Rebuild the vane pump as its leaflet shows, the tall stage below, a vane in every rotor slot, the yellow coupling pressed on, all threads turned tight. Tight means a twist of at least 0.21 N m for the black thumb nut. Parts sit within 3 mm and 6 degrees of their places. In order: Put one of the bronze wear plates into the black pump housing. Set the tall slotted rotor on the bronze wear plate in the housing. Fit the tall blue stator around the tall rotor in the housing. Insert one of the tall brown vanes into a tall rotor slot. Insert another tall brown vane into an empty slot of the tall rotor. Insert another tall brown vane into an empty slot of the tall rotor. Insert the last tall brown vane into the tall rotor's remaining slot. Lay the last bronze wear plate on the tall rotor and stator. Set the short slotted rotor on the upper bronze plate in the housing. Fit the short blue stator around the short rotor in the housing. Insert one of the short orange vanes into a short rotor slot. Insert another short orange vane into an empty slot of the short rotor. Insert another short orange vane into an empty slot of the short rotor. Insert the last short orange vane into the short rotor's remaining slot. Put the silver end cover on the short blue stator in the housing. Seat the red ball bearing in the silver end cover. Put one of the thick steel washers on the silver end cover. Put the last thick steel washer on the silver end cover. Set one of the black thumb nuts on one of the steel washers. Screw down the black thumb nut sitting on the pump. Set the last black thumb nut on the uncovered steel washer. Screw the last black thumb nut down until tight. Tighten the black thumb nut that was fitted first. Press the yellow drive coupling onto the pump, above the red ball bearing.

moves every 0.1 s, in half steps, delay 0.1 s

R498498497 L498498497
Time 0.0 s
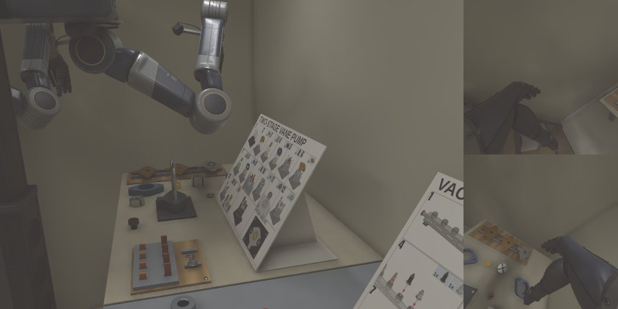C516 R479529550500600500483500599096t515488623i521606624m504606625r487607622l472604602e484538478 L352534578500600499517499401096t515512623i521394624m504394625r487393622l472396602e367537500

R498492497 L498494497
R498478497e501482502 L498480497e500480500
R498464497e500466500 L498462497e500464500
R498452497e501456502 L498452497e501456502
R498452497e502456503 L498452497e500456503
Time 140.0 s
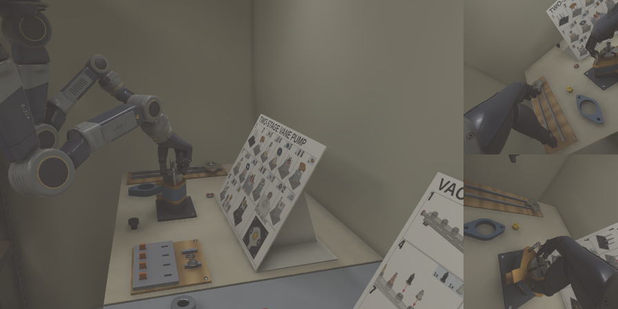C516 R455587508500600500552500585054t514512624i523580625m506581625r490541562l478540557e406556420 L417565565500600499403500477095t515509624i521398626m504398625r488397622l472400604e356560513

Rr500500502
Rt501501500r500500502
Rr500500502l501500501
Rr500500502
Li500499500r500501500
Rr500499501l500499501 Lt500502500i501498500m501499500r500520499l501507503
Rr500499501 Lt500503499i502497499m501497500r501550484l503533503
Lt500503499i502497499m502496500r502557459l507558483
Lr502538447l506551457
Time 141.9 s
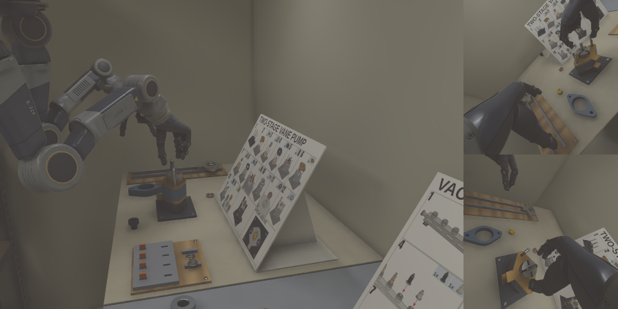C516 R454571505500600500555500583053t515513624i523581625m506581625r490540566l478539560e409555420 L419570561500600500401500516096t515510623i523397625m506395625r490460566l479461560e359560516

R495484401500524500500 L505526474500562500500t500498501i500501500m500502500
R495496391498528501500 L505526474502562499500
R494498394498528501500 L506526475502560499500t500498500i500501499m500502500
R494498414498522501500 L505522481500550500500t500494501i500497499m500503500r500500499
R496498432498516501500 L503516485500538500500t500499500m500502500r500499500
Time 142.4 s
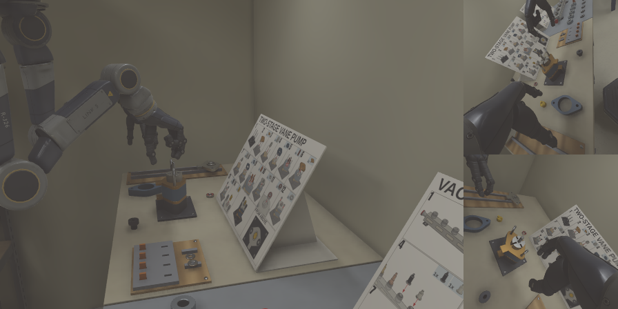C516 R454567481500600500572500570053t515513624i523581625m506581625r490540566l478539560e393559414 L421577555500600500423500564092t515508624i523403627m506398625r490460566l479461560e364560520

R497498440498514501500 L505514486500532500500t500494501i500497499m500504500r500500499e500498520
R494498439500516500500 L503514485500534500500t500501500i500497499m500501500r500500501e489498531
R495498434499516498500 L502516486500536500500t500496501i500496499m500502500r500500499e484498538
R495498431497516500500 L502516483500538500500t500502499i501494498m500499500r500500501e486496541
R496498425498520501500 L503518480500542500500t500501499i501498498m501500500e489494541
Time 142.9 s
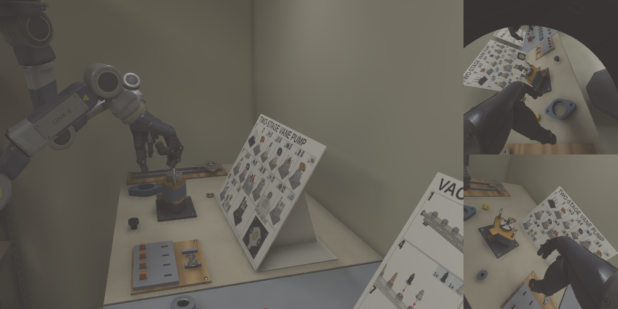C516 R453566461500600500582500557053t515513624i523581625m506581625r490540566l478539560e377560413 L422582550500600500454500589086t515503625i523402627m506402625r490460566l479461559e362559530

R498498411500524500500 L506524478500550500500i500500499m501500500e494490548
R495496398500526500500 L506532475500558500500t500499500i500499499m500502500e500488550
R494494394500526500500 L505538474500562500500i500497498e510488543
R493496392500526500500 L506546475499556498500i500496498e516490531
R493496392498526501500 L505566481499542498500t500498500i500492498e512494516
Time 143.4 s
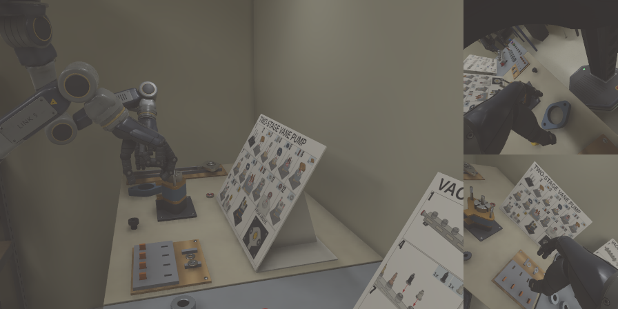C516 R452565437500600501593500538053t515513624i523581625m506581625r490540566l478539560e367559416 L424590545499600500499500600084t515504624i523405627m507403625r490460566l479461559e363557540

R494496406498524501500 L502572489502526499500t500491501i500496499m500505500r500500498l500500499
R497498450500514500500 L499542496502512499500t500500499i501497498m500501500r500500499l501500500
R499500486 L499510498t500502500m500499500
Li500502499r500500501l500500501
L499498498t500502500i500502500
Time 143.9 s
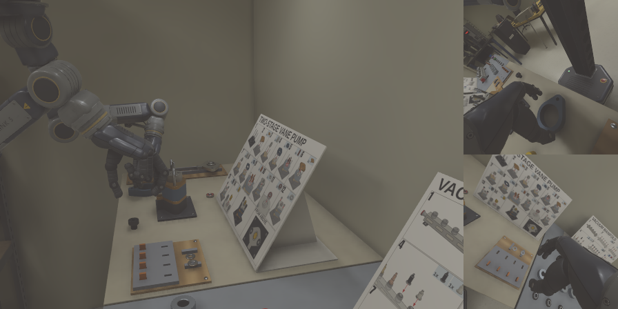C516 R451565419500600501597500522053t515513624i523581625m506581625r490540566l478539560e365558420 L425603543500600500522500598082t515501624i524401626m506405625r490460565l479461559e364556542

Li500502500
R497498500
hold
hold
L497516500
L497534502
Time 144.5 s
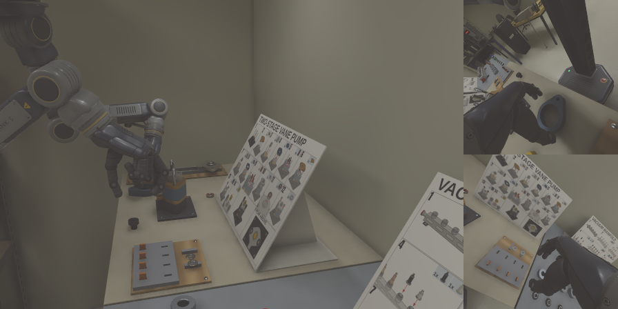C516 R451565419500600501597500522053t515513624i523581625m506581625r490540566l478539560e365558420 L425603542500600500522500598084t515503624i524404625m506404625r490460566l478461560e364556542

L497534502
L498526501
R499500498 L499514498500500500500
hold
hold
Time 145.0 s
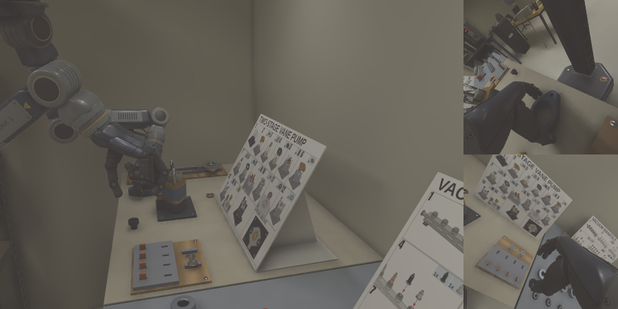C516 R451565419500600501597500522053t515513624i523581625m506581625r490540566l478539560e365558420 L425610543500600500522500598084t515503624i524404625m506404625r490460566l478461560e364556541

Lt500496500i500504500m500504500
Lt500488500i500512500m500512500
Li500512500m500512500
Lt500489500i500512500m500512500
Lt500492500i500503500m500503499r500500499l501500499
Lt501473498i499511500m500510498r500500497l501500498
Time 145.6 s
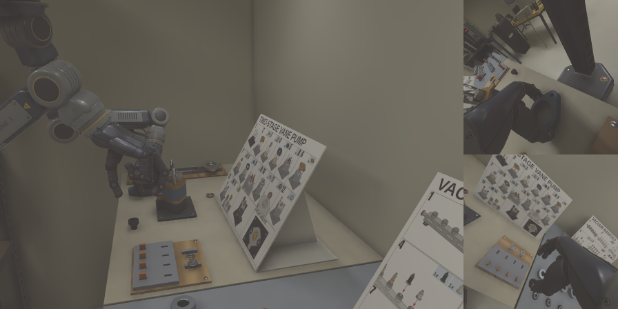C516 R451565419500600501597500522053t515513624i523581625m506581625r490540566l478539560e365558420 L425610543500600500522500598067t515496624i524413625m506414626r490460566l478461560e364556541

Lt503456491i498520498m499518496l501500497
Lt503452489i498523498m499522496r500500497
Lt504451487i498526496m500524494r500500497l501500497
Lr500500497
Lr500500497l500500498
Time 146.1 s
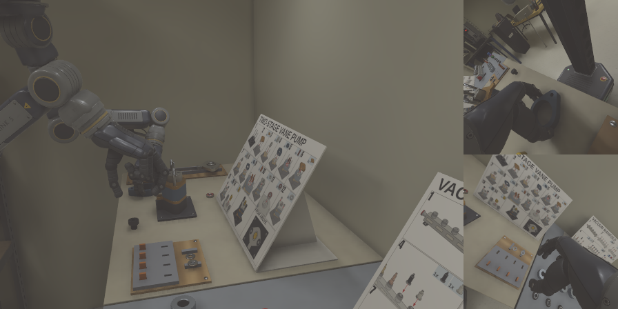C516 R451565419500600501597500522053t515513624i523581625m506581625r490540566l478539560e365558420 L425610543500600500522500598064t515493625i524413625m506413625r490460562l479461556e364556541

Lt503452487r500500497l500500498
hold
L497494500r500499498l500499498
L497476500
L499450498
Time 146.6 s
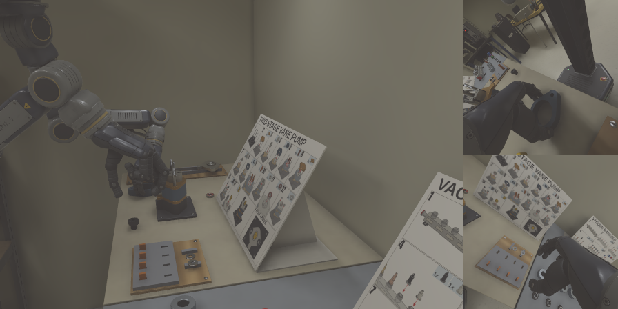C516 R451565419500600501597500522053t515513624i523581625m506581625r490540566l478539560e365558420 L424609543500600500522500598064t515493625i524413625m507413625r491460558l479460553e364556541

L499422498t504453488i497525497m499524495r499499499l500499499
L499398498e501488532
L504390495500496500500t504455489i498524497m499523495r500499499l500499499e499474564
L510394490498492501500t504456489i498523497m500522495r500499499l500499499e500464576
L528412474498482501500t504457490e510464566
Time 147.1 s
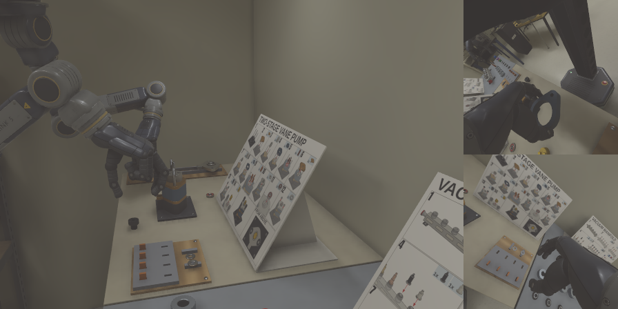C516 R451565419500600501597500522053t515513624i523581625m506581625r490540566l478539560e365558420 L426585542500600501520499598064t515493625i524413625m506414625r490459557l478459551e364553548

L547434456498470501500m500521495r500499499e517466555
L559456445498460501500t504455489i498524497m500523495r500499499e519474538
L564474439500450500500e518492511
L558482438499442498500t504454488i498525497e509512483
L548484441499436498500e499522466
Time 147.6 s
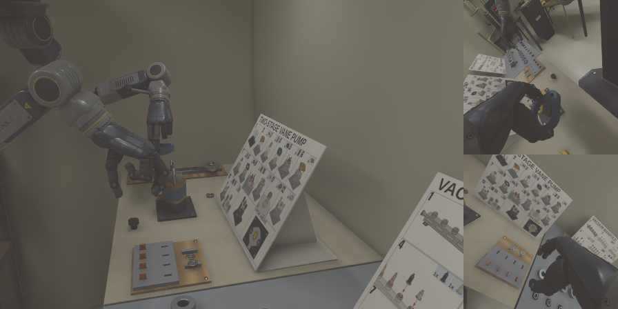C516 R451565419500600501597500522053t515513624i523581625m506581625r490540566l478539560e365558420 L440572529499600501483499599064t515493625i524413625m506414625r490457556l478458551e368546560

L538486448499434498500e492528453
L530488454499432498500e489532443
L523488457502432499500t504455489i498524497
L518488458502434499500t503456489m500522495
L518490461499434498500t503457490i498523497
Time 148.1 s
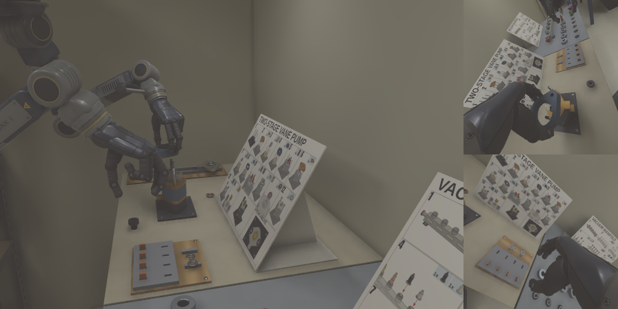C516 R451565419500600501597500522053t515513624i523581625m506581625r490540566l478539560e365558420 L449569516499600501428499570064t515493625i524413625m506414625r490457556l478458551e367553548

L516492462499436498500
L513506467500446500500
L509518476500460500500t503458491m499521496
L505514486502478499500
Lt504456490m500522495
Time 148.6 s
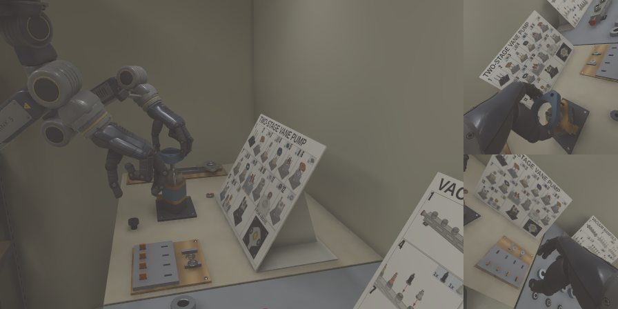C516 R451565419500600501597500522053t515513624i523581625m506581625r490540566l478539560e365558420 L454572508499600500404499527064t515493625i524413625m506413625r490457556l478458551e365558535

L497496500500500500500t504455489i498524497
L496496501
hold
L497496500
hold
Lt504457490i497523497
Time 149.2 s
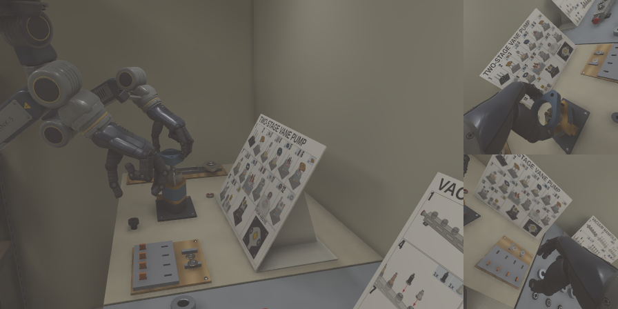C516 R451565419500600501597500522053t515513624i523581625m506581625r490540566l478539560e365558420 L454572508499600500403499526064t515493625i524413625m507413625r490457556l478458551e364558534

hold
hold
L497496502
Lt503455489i498524497
hold
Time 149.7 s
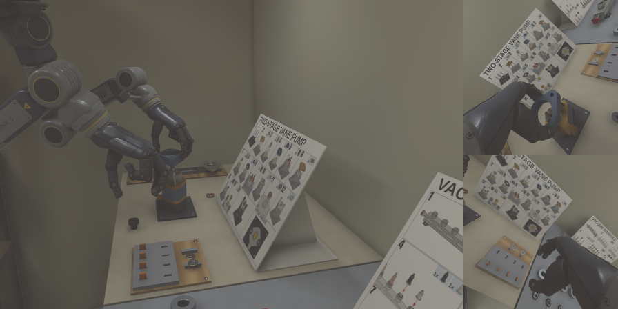C516 R451565419500600501597500522053t515513624i523581625m506581625r490540566l478539560e365558420 L454572508499600500404499526064t516493625i524413625m507414625r490457556l478458551e364558535

hold
L498498501
L498502504503500500500
L498504507t503457490
L498504504
L498506501
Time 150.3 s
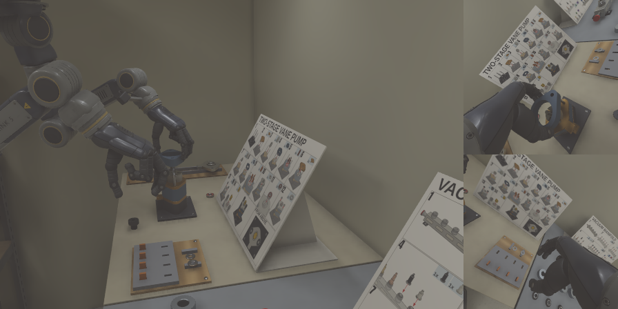C516 R451565419500600501597500522053t515513624i523581625m506581625r490540566l478539560e365558420 L454573509499600501403499526064t516493625i524413625m507414625r490457556l478458551e364558534

L497506500t503455489
L497506500
L497508500
L497496500
hold
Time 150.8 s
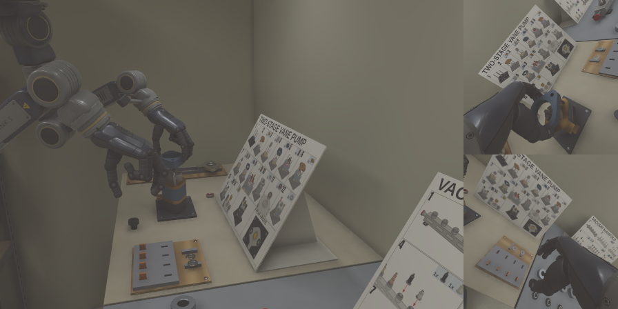C516 R451565419500600501597500522053t515513624i523581625m506581625r490540566l478539560e365558420 L454574509500600501403499526064t515493625i524413625m507413625r490457556l478458551e363558533

hold
hold
hold
hold
L497500500t502463493i498520498m499518496
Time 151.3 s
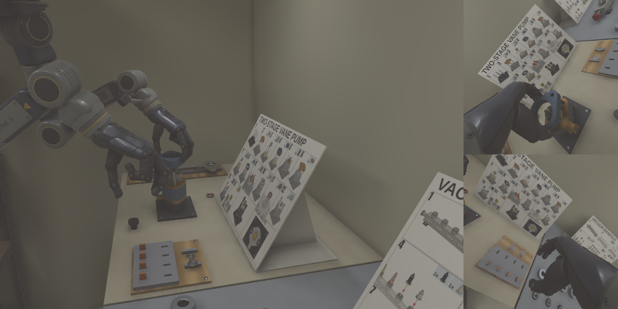C516 R451565419500600501597500522053t515513624i523581625m506581625r490540566l478539560e365558420 L454574509499600501404499526064t515493625i524413625m507414625r490457556l478458551e363558533

L497504500t501485499i499508500m500507499
L497508500t500501500i500499500m500499500
L497512500t500502500i500498500m500498500
L497498500t500502500i500497500m500497500
Lt500503500i500496500m500496500
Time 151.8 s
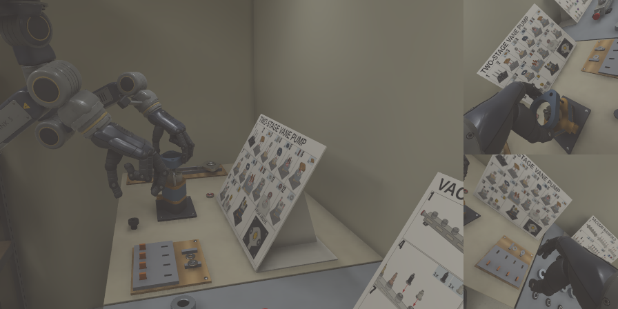C516 R451565419500600501597500522053t515513624i523581625m506581625r490540566l478539560e365558420 L454575509499600501404499526070t515496624i524411625m506411625r490457556l478458551e362559532

Lt500511499i500490500m500490500r500502503l500501501
Lt500507499i500494500m500494500r500502506l501502505
Lt500503500i500499500m500499500r500501505l500502504
Lt500498500r500500503l500501506
Lt500497500r500500502l500501504
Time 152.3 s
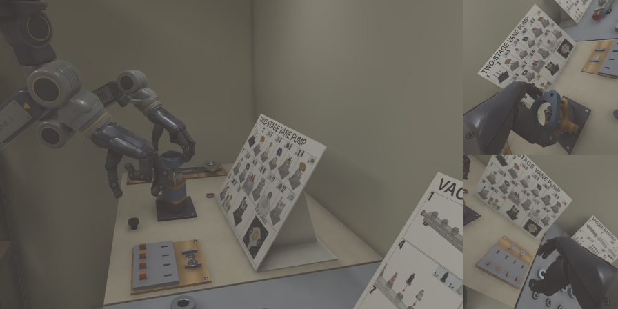C516 R451565419500600501597500522053t515513624i523581625m506581625r490540566l478539560e365558420 L454574509499600501404499526084t515504624i524404625m506404625r490459561l478460555e363558533

Lt500498500r500500502l501501504
L497504500r500500502l501500502
L497508500r500500502
L499510498r500500502
L500510500r500500502
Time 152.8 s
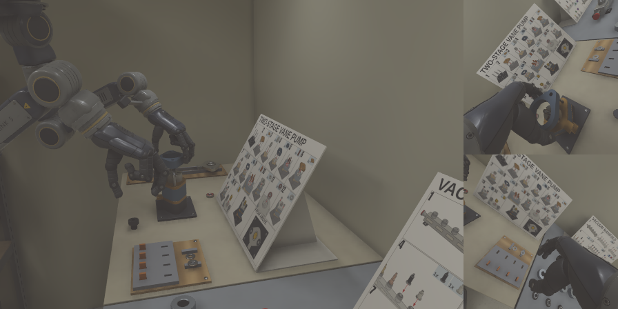C516 R451565419500600501597500522053t515513624i523581625m506581625r490540566l478539560e365558420 L454576509499600501404499526081t515501624i524405625m506405625r490459564l479461560e362559532

L498510501
L498510501500498500500
L497508500
L497508500
L499510498
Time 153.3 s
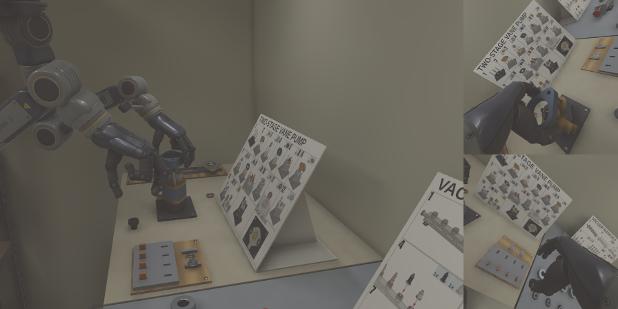C516 R451565419500600501597500522053t515513624i523581625m506581625r490540566l478539560e365558420 L454579509499600501403499526081t515501624i524405625m506405625r490459566l479461560e361559530

L499510498
L497508500
L497508500
L497510500
L498510501
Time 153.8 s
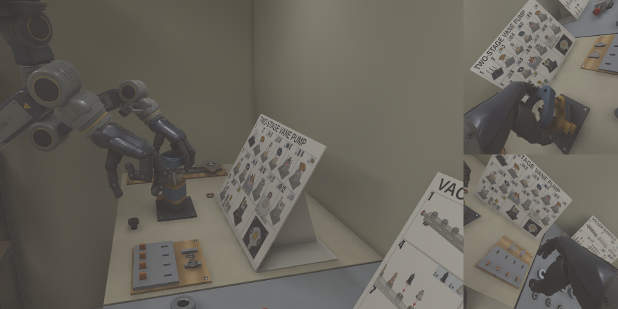C516 R451565419500600501597500522053t515513624i523581625m506581625r490540566l478539560e365558420 L454581509499600501403498526081t515501624i524405625m506405625r490459566l479461560e359559527

L500508500
L499508498
L497510500
L497510500
L497508500
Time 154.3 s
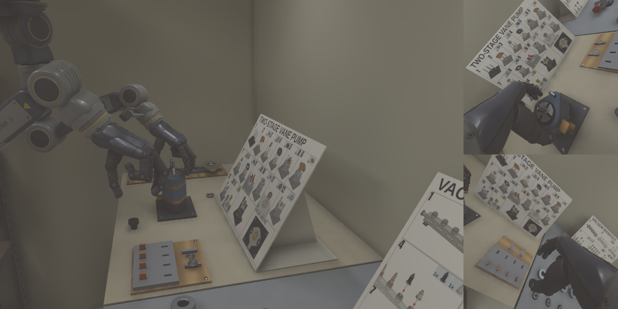C516 R451565419500600501597500522053t515513624i523581625m506581625r490540566l478539560e365558420 L454584509499600501403498526081t515501624i524405625m506405625r490459566l479461560e358560525

L499508498
L500510500
L498508501501500502500
L497504500
hold
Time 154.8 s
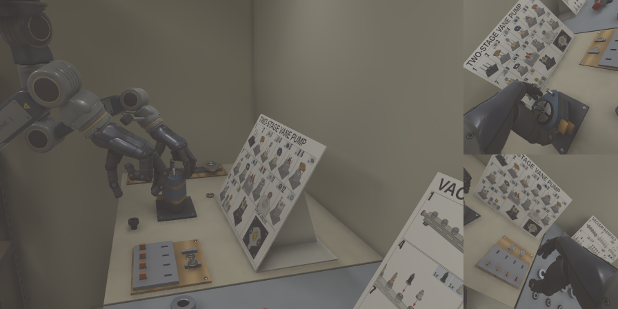C516 R451565419500600501597500522053t515513624i523581625m506581625r490540566l478539560e365558420 L454587509498600502403498526081t515501624i524405625m506405625r490459566l479461560e357560524

hold
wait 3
Rt500497501i499505501m499494498
Rt500489501i497513501m498479487
Rt500481500i494519500m499467469
Rt500480498i494519498m501473460
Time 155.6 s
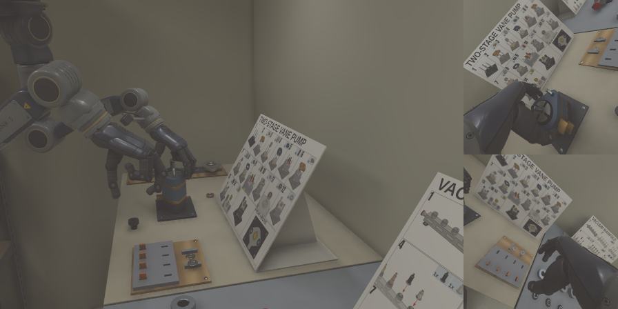C516 R451565419500600501597500522057t515506625i521590627m505565617r490540566l478539560e365558420 L454587509498600502403498526081t515501624i524405625m506405625r490459566l479461560e357560524

Rt500486497i495511497m501485469
Rt500493498m501495484
Rm500498493
Rm500500495
Rm500501496
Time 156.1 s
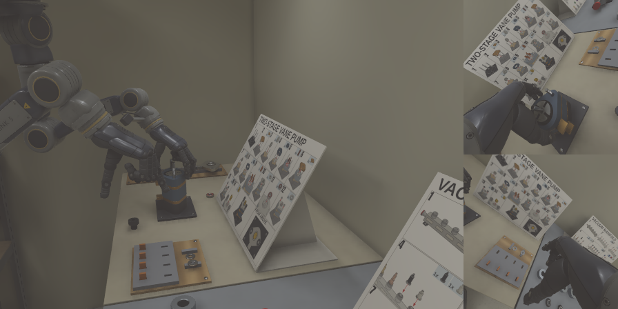C516 R451565419500600501597500522070t515488623i515602625m506543578r490540566l478539560e365558420 L454587509498600502403498526081t515501624i524405625m506405625r490459566l479461560e357560524

hold
Rm500500499
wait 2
L498466501
L497432500
L497422500
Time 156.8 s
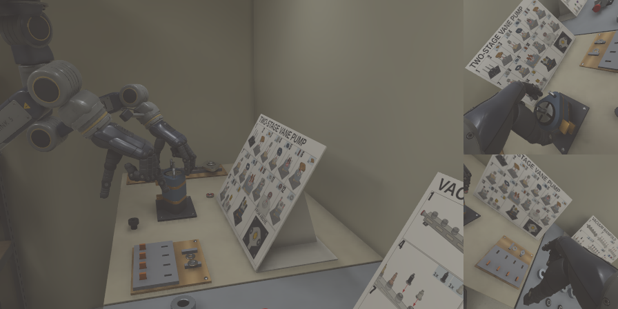C516 R451565419500600501597500522070t515488623i515602625m506544574r490540566l478539560e365558420 L454580509498600502403498526080t515501624i524405625m506405625r490459566l479461560e361559529

L497422500
L497422500e553478563
L497428500e552476556
L497456500
hold
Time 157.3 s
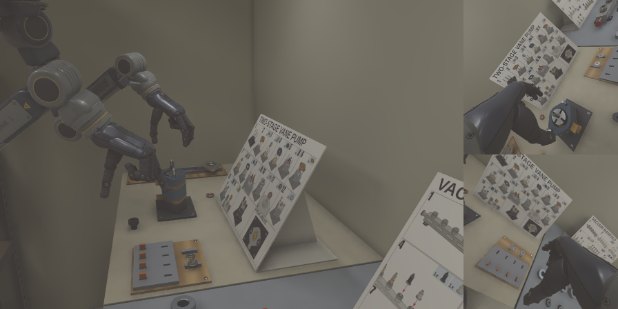C516 R451565419500600501597500522070t515488623i515602625m506544574r490540566l478539560e365558420 L454561509499600502403498525080t515501624i524405625m506405625r490459566l479461560e372555542

L497498500
hold
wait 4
L498498501
L502496509499498498500
L505492519500496497500e498502494
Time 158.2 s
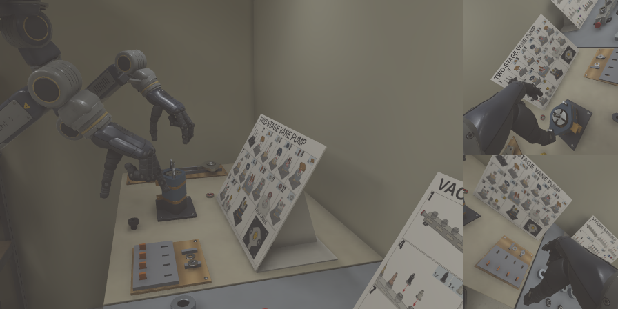C516 R451565419500600501597500522070t515488623i515602625m506544574r490540566l478539560e365558420 L454561509498600501403498525080t515501624i524405625m506405625r490459566l479461560e373554543

L507488532500494497500e499504488
L508486544499490496500e497506487
Ri500504499 L510486556499488496500e496506485
L507484568499486496500e498506481
L501486577499482496500e497508480
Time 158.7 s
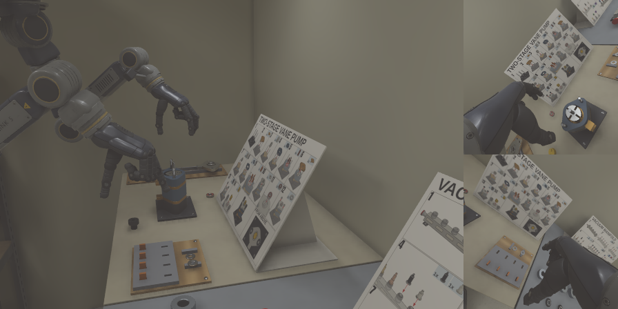C516 R451565419500600501597500522071t515488623i515604624m506544574r490540566l478539560e365558420 L457557521502600501401502517080t515501624i524405625m506405625r490459566l479461560e372555540

L495490582500482497500e496508478
L487492588500480497500e495506476
L478498590502480499500e495506476
L470504589502480499500e496506478
L466506584500480500500e496506478
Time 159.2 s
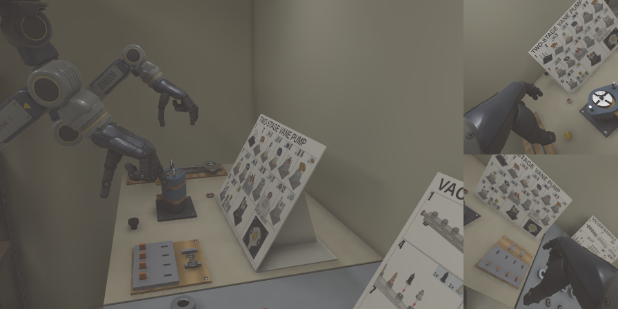C516 R451565419500600501597500522072t515488623i515606624m506544574r490540566l478539560e365558420 L454556545504600501400504498080t515501624i524405625m506405625r490459566l479461560e371557534

L460510576500482503500e497504480
L457512568501484504500e497502482
L457514558501486504500e498504484
L459514549500486503500e497504487
L465510537500490503500e497502490
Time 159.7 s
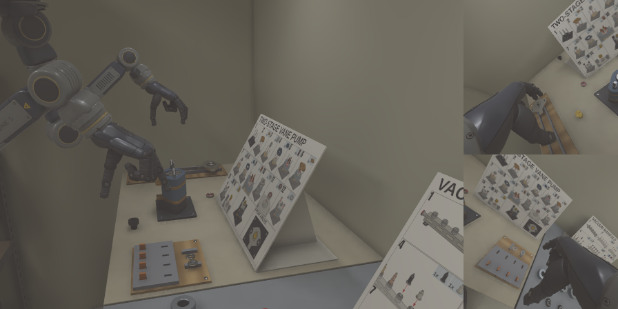C516 R451565419500600501597500522072t515488623i515606624m506544574r490540566l478539560e365558420 L443559565501600500402501482080t515501624i524405625m506405625r490459566l479461560e370558528

L474508525500492503500e500500493
L483506513
hold
hold
hold
hold
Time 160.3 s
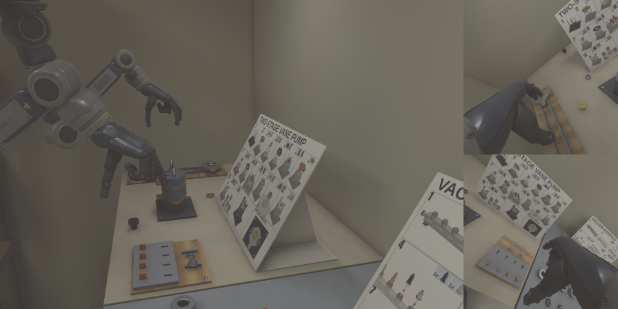C516 R451565419500600501597500522072t515488623i515606624m506544574r490540566l478539560e365558420 L438561570500600500403500478080t515501624i524405625m506405625r490459566l479461560e369559526

hold
hold
L499498498
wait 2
R498506497497474492500t500507502i500498501
R495512494493448485500t500510502i500491502
R494514492493440480500t500509501i500489501
R494514492493438480500t500509500i500488500
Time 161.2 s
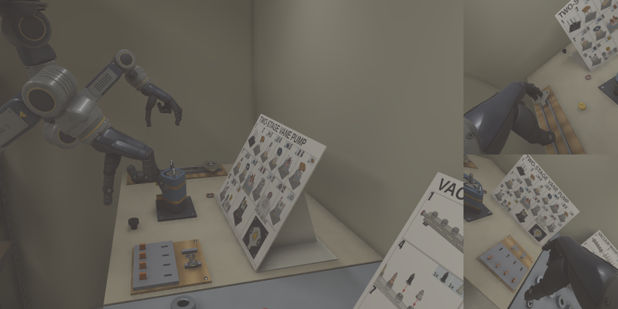C516 R451567418507600498588494547061t515495625i515599626m506544574r490540566l478539560e364557421 L438561570500600500403500478080t515501624i524405625m506405625r490459566l479461560e369559526

R494514492493438480500t500510500
R496514491493440480500t500511500i500490500
R496516491494440482500t500512500i500488500
R496516491494438482500t500511500i500487500
R494520492491438482500t500510500i500488500
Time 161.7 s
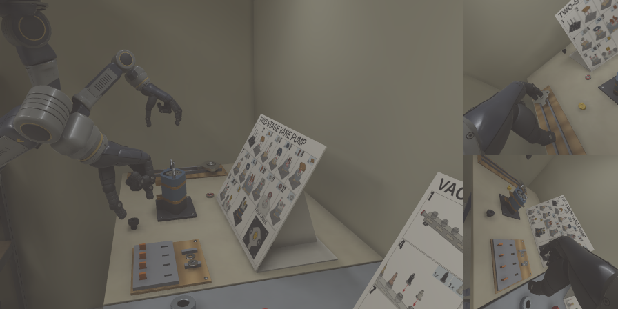C516 R451571416526597502545486588036t515511625i515581625m506544574r490540566l478539560e368558421 L438561570500600500403500478080t515501624i524405625m506405625r490459566l479461560e369559526

R496528491491440482500t500509500i500488500
R496540491493440480500t500509500i500488500 L497498500
R497552492494442482500t500509500i500493500
R498574494493454488500t500511500i500495500
R496594495496470491500t500502499i500497499
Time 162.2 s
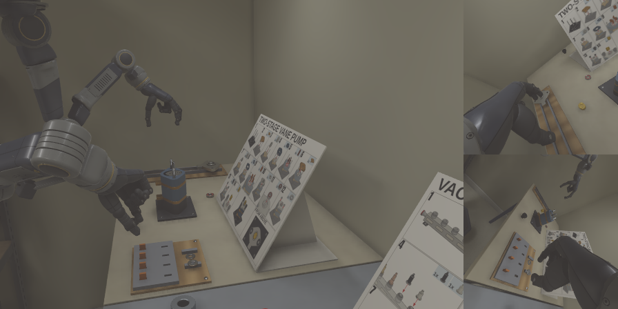C516 R451582415539591514489490599014t515525625i516565626m506544574r490540566l478539560e376560418 L438561570500600500403500478080t515501624i524405625m506405625r490459566l479461560e369559526

R498602497t501510497i502486496m500500498r500500498l501501498
R497594500499498498500t500501499i500498499m501500500r500501500l501500500
R496556501t501512497i501491497m500500498r500500499l500500499
R497518500t501519494i502485494m500500497r500500497l500500498
R499500498t503524490i504479490r500500497l501500497
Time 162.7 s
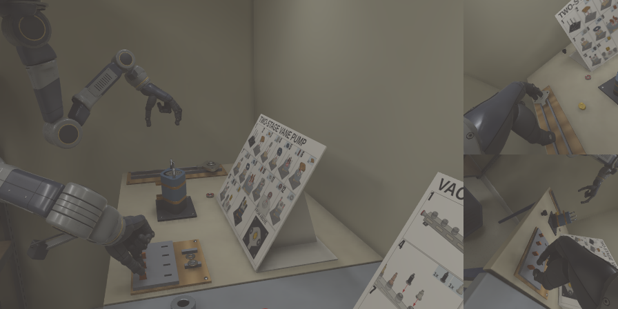C516 R450604414540590516479491597000t516536622i517555623m506544573r490540565l479539559e375560419 L438561570500600500403500478080t515501624i524405625m506405625r490459566l479461560e369559526

Rt499492503i498510504m500500502r500500502l500500501
Rt500493503i499508503m500500503r500500503l500500502
Rt499491503i498511503m500500503r500500503l500500503
Ri499505501
Ri499503501
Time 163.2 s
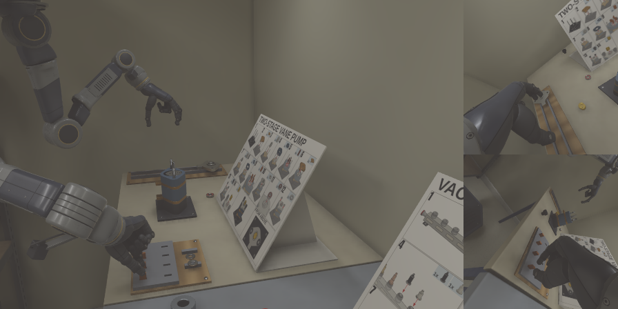C516 R450604414540590516479492598004t515534624i516560625m506544574r490540566l479539559e375560419 L438561570500600500403500478080t515501624i524405625m506405625r490459566l479461560e369559526

R499502498
R497510500500498500500
R498520501
R498520501
R500512500
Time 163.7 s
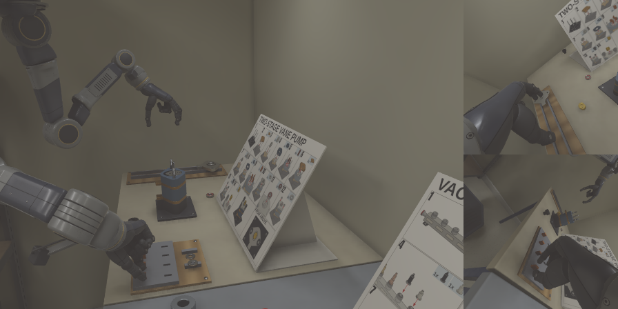C516 R450607415540590516479492597006t515532624i515562625m506544574r490540566l479539560e375560419 L438561570500600500403500478080t515501624i524405625m506405625r490459566l479461560e369559526

R499506498
hold
hold
Rt501502501i500496500
Rt501503500
Rt501504500i501495500
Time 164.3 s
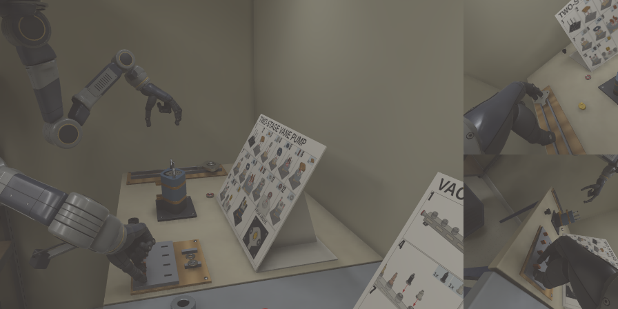C516 R451608414540590516479492597004t514533624i515560626m506544574r490540566l479539560e375560419 L438561570500600500403500478080t515501624i524405625m506405625r490459566l479461560e369559526

Rt501505500i501495500
Ri500495500
Rt501504500i500495500
Ri500498500
Rt502504499i501495498r500500499l500500499
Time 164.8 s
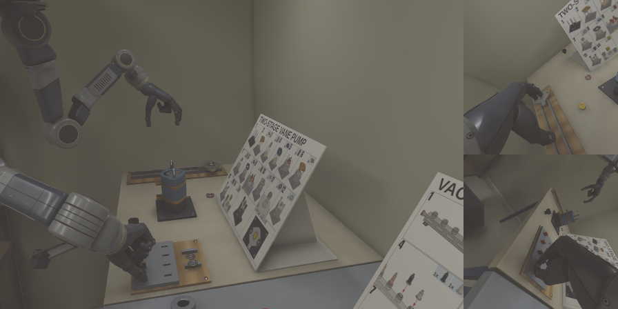C516 R451608414540590516479492597000t514537625i516555626m506544574r490540566l479539560e375560419 L438561570500600500403500478080t515501624i524405625m506405625r490459566l479461560e369559526

Rt502508497i502490496m500500497r500500497l500500498
Rt503512496i502489495l501500497
Ri502491496m500500497r500500497
R499498498i501492496m500500497r500500497l501501497
R498482497i501492496m500500497r500500497
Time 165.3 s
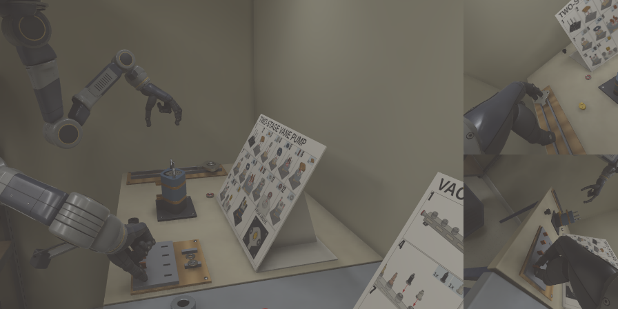C516 R451608415540590516479492597000t514537624i517552626m506544571r490540563l479539557e375560419 L438561570500600500403500478080t515501624i524405625m506405625r490459566l479461560e369559526

R498462504
R497456542503500498500t501509497i501496498m500500497r500500497l500500498
R495462582509498496500t501506498i500499499m500500497l500500498
R494464598511498494500t502507498r500501498l500501498
R495464599511498494500t502510497i500497498m500501498
